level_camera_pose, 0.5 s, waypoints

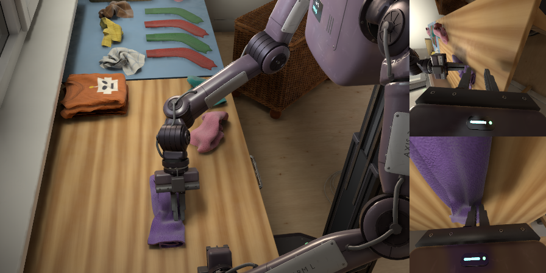R -43 932 774, 7 87 -49, 99 1 16, 6. L 43 887 609, -11 60 79, 8 80 -60, 30. Base. Camera 1717, 2 65 76, 100 -3 0
R489733444507587451599501516006 L511722402489560579508580440030 B500500500

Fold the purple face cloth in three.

R494734445512590458595502532008
